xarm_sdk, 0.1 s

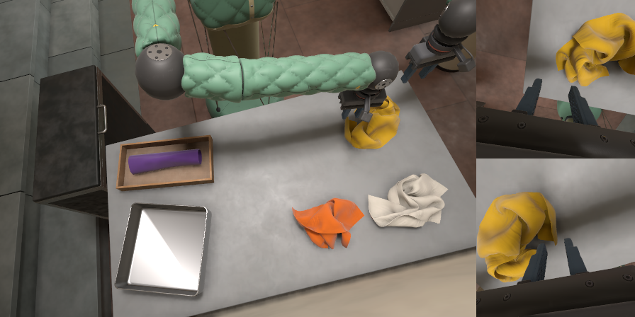R 679 254 78, 0 0 -100, -16 -99 0, 29. L 632 446 137, 0 0 -100, 1 -100 0, 45. Base. Camera 1028 -109 830, -36 -2 -93, 21 97 -10
right.set_servo_cartesian([679.3, 254.3, 78.4, 179.9, 0.1, -9.3])
right.set_gripper_position(228)
left.set_servo_cartesian([632.4, 446.4, 136.9, -179.8, 0.1, 0.7])
left.set_gripper_position(345)
base.move(0.0, 0.0, 0.0)

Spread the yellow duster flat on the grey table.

right.set_servo_cartesian([679.3, 254.3, 73.8, 179.9, 0.1, -9.3])
left.set_servo_cartesian([632.4, 446.6, 136.8, -179.8, 0.0, 0.7])
